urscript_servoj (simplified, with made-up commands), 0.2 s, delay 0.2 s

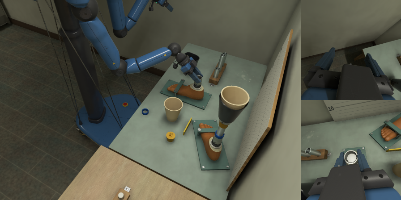R joints -23 11 97 -29 -71 39, 624 -98 164, 71 -20 -68, -27 -96 0, 38. L joints 45 -4 142 0 -93 0, 370 506 289, 50 50 -71, 71 -71 0, 94. Torso joints 636. Base. Camera 491 -1100 1044, -10 67 -74, 99 15 0
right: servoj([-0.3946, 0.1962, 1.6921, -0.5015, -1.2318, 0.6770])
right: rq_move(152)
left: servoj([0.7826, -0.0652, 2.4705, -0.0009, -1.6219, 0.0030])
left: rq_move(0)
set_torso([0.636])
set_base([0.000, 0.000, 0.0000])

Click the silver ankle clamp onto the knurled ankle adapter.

right: servoj([-0.3891, 0.2009, 1.7189, -0.4732, -1.2735, 0.6430])
right: rq_move(254)
left: servoj([0.7870, -0.0692, 2.4737, 0.0033, -1.6197, 0.0011])
set_base([0.000, 0.000, -0.0002])
